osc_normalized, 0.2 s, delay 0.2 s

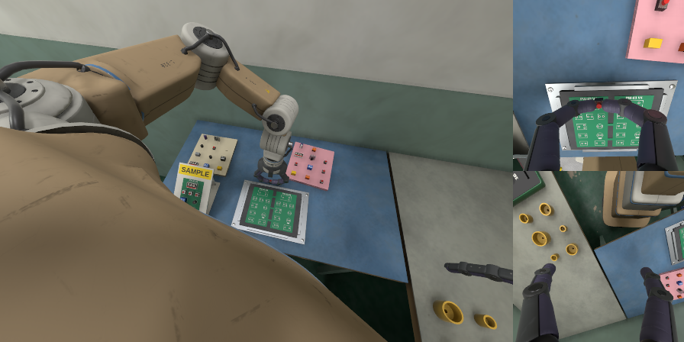R 315 -290 277, 0 0 -100, 0 100 0, 126, tips 0 -74 146, 0 74 147. L 338 206 52, 0 0 -100, 47 -88 0, 6, tips 0 13 129, 0 -11 130. Base. Head 40 59. Camera 69 43 651, 39 33 -86, 64 -77 0

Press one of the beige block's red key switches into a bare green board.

[-0.001, -0.006, -0.001, 0.000, 0.000, 0.000, -1.00, 0.000, 0.000, 0.000, 0.000, 0.000, 0.000, -0.014, -0.222, -0.047, 0.000, 0.000, 0.000, 1.00, 0.000, 0.000, 0.000, 0.000, 0.000, 0.000, 0.000, 0.000, 0.000, 0.000, 0.000]
